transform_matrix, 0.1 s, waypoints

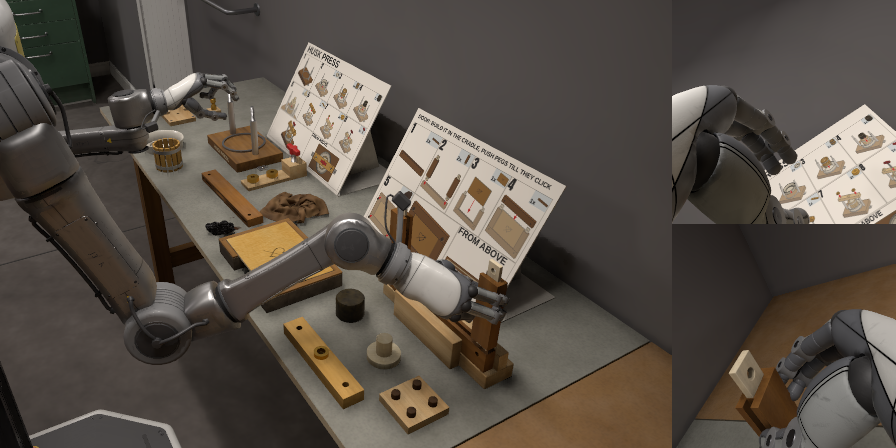R 649 -584 179, 84 -1 -54, -1 -100 -1, 34, tips 14 26 134, 26 75 136, 7 76 135, -11 46 60. L 570 265 216, 83 -12 -55, -54 8 -84, 39, tips 14 -23 134, 26 -78 135, 6 -79 135, -11 -43 71. Base. Camera 60 -1129 791, 43 73 -53, 86 -51 0
right matrix: 0.542 -0.013 0.840 0.649 -0.013 -1.000 -0.007 -0.584 0.840 -0.007 -0.542 0.179; gripper: 0.034; thumb: 0.014 0.026 0.134; index: 0.026 0.075 0.136; middle: 0.007 0.076 0.135; ring: -0.011 0.046 0.060
left matrix: -0.146 -0.541 0.828 0.570 -0.989 0.082 -0.122 0.265 -0.002 -0.837 -0.547 0.216; gripper: 0.039; thumb: 0.014 -0.023 0.134; index: 0.026 -0.078 0.135; middle: 0.006 -0.079 0.135; ring: -0.011 -0.043 0.071
base: 0.000 0.000 0.000

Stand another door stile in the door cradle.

right matrix: 0.538 -0.004 0.843 0.649 0.001 -1.000 -0.006 -0.584 0.843 0.004 -0.538 0.175; gripper: 0.020; thumb: 0.018 0.066 0.118; index: 0.023 0.054 0.130; middle: 0.006 0.057 0.128
left matrix: -0.141 -0.546 0.826 0.570 -0.990 0.068 -0.124 0.265 0.012 -0.835 -0.550 0.216; gripper: 0.040
base: 0.000 0.001 0.000
